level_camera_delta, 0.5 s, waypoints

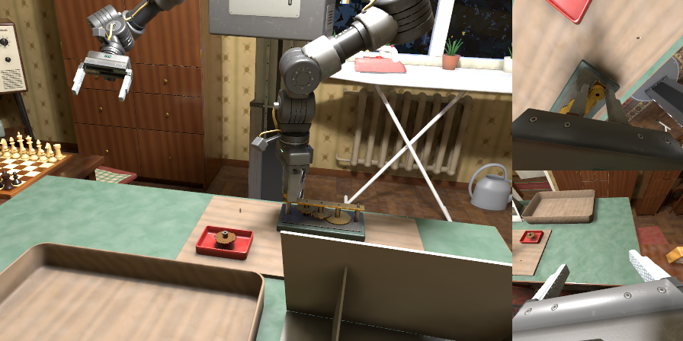R -408 282 1080, -7 60 -80, -99 -13 0, 110. L 91 449 859, 0 100 0, -21 0 98, 32. Base. Camera 539, 1 42 91, 100 -3 0

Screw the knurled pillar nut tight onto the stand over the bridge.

R500500500 L500500500500375500500 B500500500
